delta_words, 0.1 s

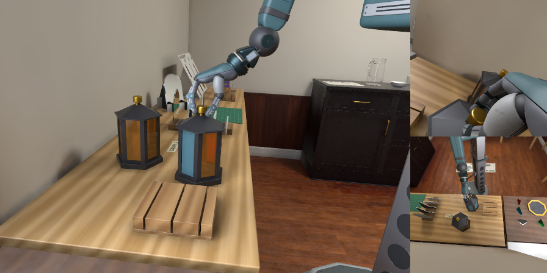R 0 180 722, -18 95 -25, -95 -11 28, 19, tips 17 29 123, 21 63 125, 4 64 124. Base. Camera 1123, 2 33 94, 100 -5 0

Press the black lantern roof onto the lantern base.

R right 2 down 21 tipright 1 close 1t499501500i500499500m500501501 B500500500
